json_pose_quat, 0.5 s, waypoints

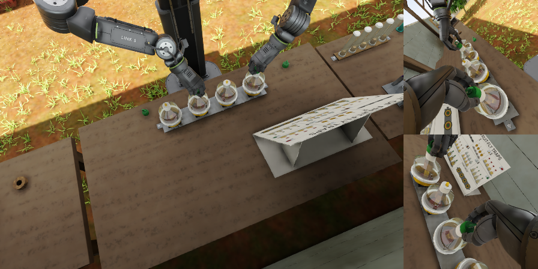R 501 -109 153, -2 -1 -100, 86 51 -2, 19, tips 12 22 104, 20 54 106, 5 54 105, -8 33 49, -18 34 44. L 504 141 153, 0 2 -100, -11 99 2, 19, tips 13 -23 104, 21 -55 105, 5 -54 105, -8 -34 49, -18 -35 44. Base. Camera 957 -200 841, -38 6 -92, 35 93 -8
{"right": {"position": [0.501, -0.109, 0.153], "rotation": [0.003, -0.495, -0.869, 0.010], "gripper": 0.019, "thumb": [0.012, 0.022, 0.104], "index": [0.020, 0.054, 0.106], "middle": [0.005, 0.054, 0.105], "ring": [-0.008, 0.033, 0.049], "little": [-0.018, 0.034, 0.044]}, "left": {"position": [0.504, 0.141, 0.153], "rotation": [0.002, -0.053, 0.998, 0.012], "gripper": 0.019, "thumb": [0.013, -0.023, 0.104], "index": [0.021, -0.055, 0.105], "middle": [0.005, -0.054, 0.105], "ring": [-0.008, -0.034, 0.049], "little": [-0.018, -0.035, 0.044]}, "base": [0.000, 0.000, 0.000]}

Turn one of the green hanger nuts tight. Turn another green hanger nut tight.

{"right": {"position": [0.505, -0.110, 0.154], "rotation": [-0.004, -0.777, -0.630, -0.001], "gripper": 0.004, "thumb": [0.015, 0.042, 0.098], "index": [0.018, 0.043, 0.102], "middle": [0.005, 0.045, 0.101], "ring": [-0.008, 0.035, 0.047]}, "left": {"position": [0.503, 0.140, 0.153], "rotation": [0.001, 0.307, 0.952, 0.000], "gripper": 0.005, "thumb": [0.015, -0.041, 0.097], "index": [0.019, -0.045, 0.102], "middle": [0.005, -0.047, 0.102], "ring": [-0.008, -0.035, 0.047], "little": [-0.018, -0.036, 0.043]}}
